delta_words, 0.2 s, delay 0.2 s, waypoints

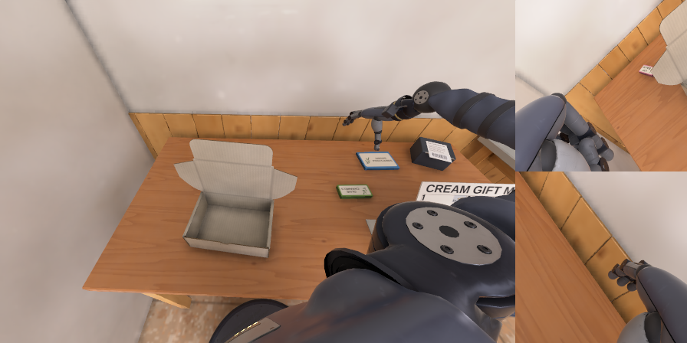R 365 408 536, -4 100 3, -41 -4 91, 96, tips 14 -27 114, 21 121 114, 4 122 116, -12 122 112, -28 118 91. L -425 221 154, 3 99 13, -22 14 -97, 0, tips 21 -44 81, 18 -48 125, 6 -43 74, -10 -40 66, -22 -39 60. Base. Head -32 48. Camera 1374, 0 74 67, 100 0 0

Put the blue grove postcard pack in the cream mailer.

R right 80 down 40 away 30 tipnear 1 cw 11 tipright 1t502499500i500500500m500500500r500500500l500500500 L left 1 down 1 away 1 tipaway 0t501500500i500500500m500500501r500500500l499501501 B500500501
